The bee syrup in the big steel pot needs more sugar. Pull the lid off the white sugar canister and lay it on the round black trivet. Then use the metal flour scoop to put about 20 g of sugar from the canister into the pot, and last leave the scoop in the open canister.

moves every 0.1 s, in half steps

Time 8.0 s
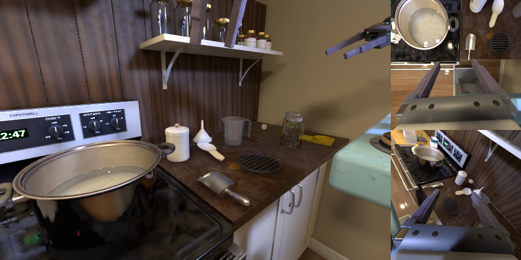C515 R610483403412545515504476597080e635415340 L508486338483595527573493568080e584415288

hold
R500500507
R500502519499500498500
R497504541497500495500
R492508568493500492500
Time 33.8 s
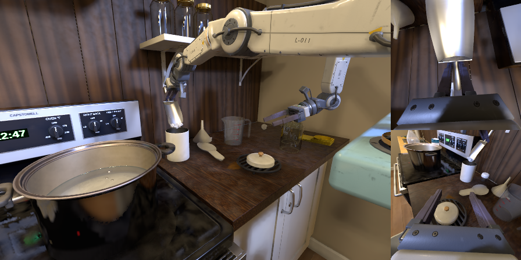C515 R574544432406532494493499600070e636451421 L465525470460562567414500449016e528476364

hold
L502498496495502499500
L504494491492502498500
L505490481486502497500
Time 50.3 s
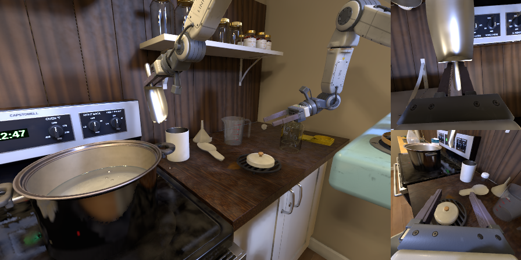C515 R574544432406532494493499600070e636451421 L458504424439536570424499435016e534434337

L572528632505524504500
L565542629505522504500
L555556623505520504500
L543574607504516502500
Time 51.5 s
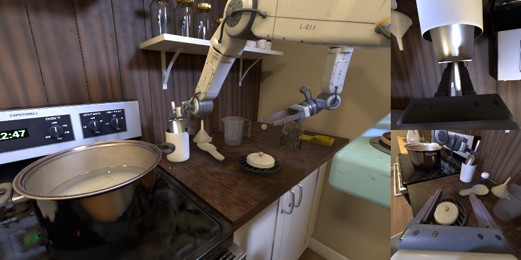C515 R574544432406532494493499600070e636451421 L473543456451532581414499449016e529468362

L506556490495500496500
L504538491495500496500
L503526493493500497500
L499510503490500494500
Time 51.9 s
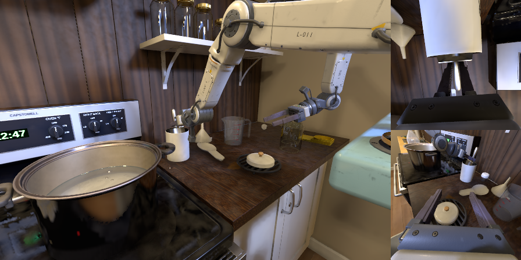C515 R574544432406532494493499600070e636451421 L474551455452535581414500449016e529472363

L494496510486500492500
L491480520479500489500
L485466525475500485500
L482452532471500482500
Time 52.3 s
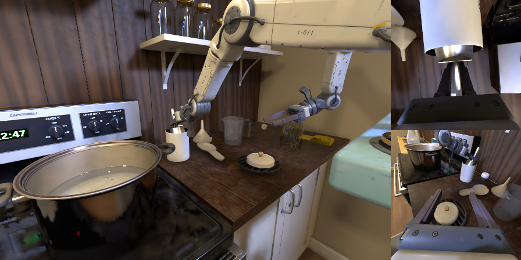C515 R574544432406532494493499600070e636451421 L473549458454545577414499449016e529470363

L480442533471500482500
L482434532471500482500
L484430528474500483500
L487426522478500487500
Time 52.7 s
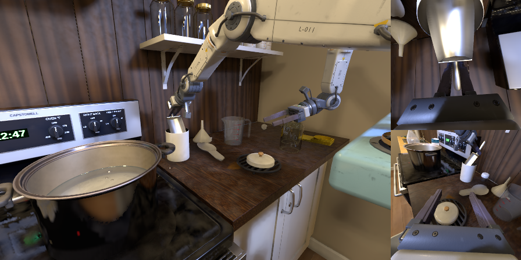C515 R574544432406532494493499600070e636451421 L469540463459561568414500449016e529469363

L490424518482500490500
L492422514487500494500
L493424511490500494500
L495436508492500495500
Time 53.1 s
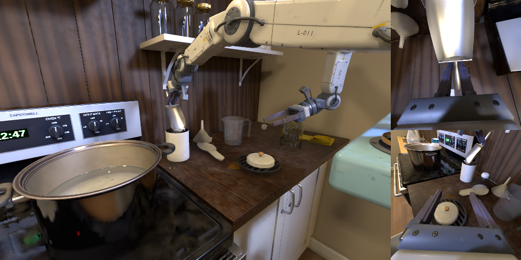C515 R574544432406532494493499600070e636451421 L468528465462568563414499449016e529471363

L498452504
L498470501
L500486500
hold
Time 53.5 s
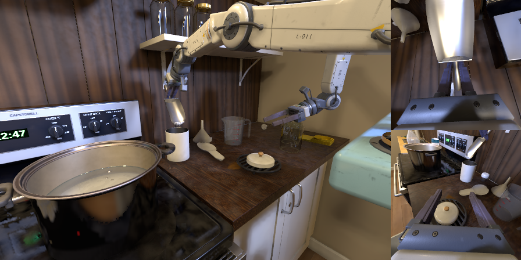C515 R574544432406532494493499600070e636451421 L467522466463570562414500449016e529473364

hold
hold
hold
hold
